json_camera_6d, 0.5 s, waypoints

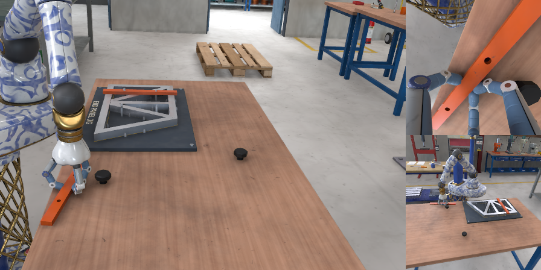R -335 141 1088, -8 90 42, 100 5 9, 18, tips 0 -30 133, 2 7 131, -11 7 126. Base. Camera 604, 6 -91 -42
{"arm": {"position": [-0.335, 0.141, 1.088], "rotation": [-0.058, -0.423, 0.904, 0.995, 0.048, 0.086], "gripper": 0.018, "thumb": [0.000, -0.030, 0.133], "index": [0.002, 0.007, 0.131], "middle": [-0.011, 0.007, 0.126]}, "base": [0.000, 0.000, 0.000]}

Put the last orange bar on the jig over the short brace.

{"arm": {"position": [-0.329, 0.073, 1.065], "rotation": [-0.088, -0.423, 0.902, 0.993, 0.032, 0.112], "gripper": 0.003, "thumb": [0.000, -0.008, 0.119], "index": [-0.018, -0.010, 0.106], "middle": [0.005, -0.003, 0.113]}, "base": [0.000, 0.000, 0.000]}
